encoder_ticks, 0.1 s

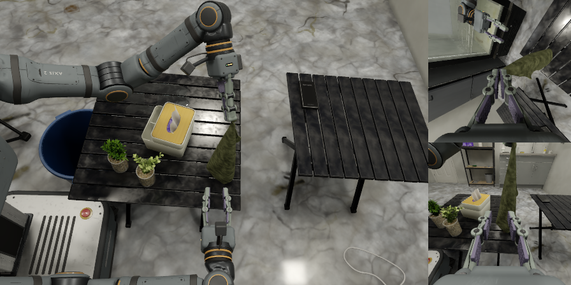R joints 41 -4 58 77 -89 99, 613 40 698, 0 99 -17, 100 0 0, 34. L joints 59 20 72 63 -112 -134, 636 205 838, 22 -68 -69, -34 61 -71, 2. Torso joints 399. Camera 540 -233 1470, 8 49 -87, 100 -1 8
2515,2006,2708,2927,1030,3178,34,2724,2272,2869,2766,777,520,2,399

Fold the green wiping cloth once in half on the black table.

2515,2006,2709,2927,1030,3178,34,2723,2273,2870,2766,777,518,0,399
